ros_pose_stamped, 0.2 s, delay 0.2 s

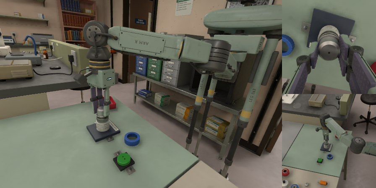R 838 -223 94, 0 0 -100, 12 -99 0, 33. Camera 1071 175 333, -69 -63 -36, -69 72 6
pose: {position: {x: 0.8376, y: -0.2225, z: 0.0938}, orientation: {x: -0.998, y: -0.059, z: 0.002, w: 0.001}}
gripper: {position: 0.0325}

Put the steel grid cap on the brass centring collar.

pose: {position: {x: 0.8370, y: -0.2227, z: 0.0901}, orientation: {x: -0.987, y: -0.158, z: 0.002, w: 0.001}}
gripper: {position: 0.0000}
